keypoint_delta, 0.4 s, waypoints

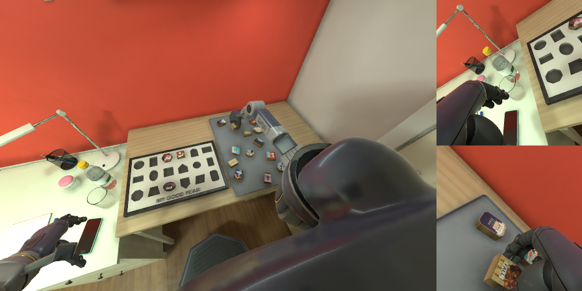R 104 626 648, -1 100 3, -46 -3 89, 35, tips 15 21 124, 23 71 125, 6 70 125, -10 41 65, -21 39 58. L -386 486 42, 0 100 0, 51 0 -86, 96, tips 15 12 123, 21 -106 124, 4 -106 125, -13 -107 122, -28 -104 102. Base. Head -31 52. Camera 673, 0 79 62, 100 0 0

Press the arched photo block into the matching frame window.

R452477464504500516500502477t504542483i498477493m499479491r500500496l501500496 L500500500499500499499501499 B500500500 E501500
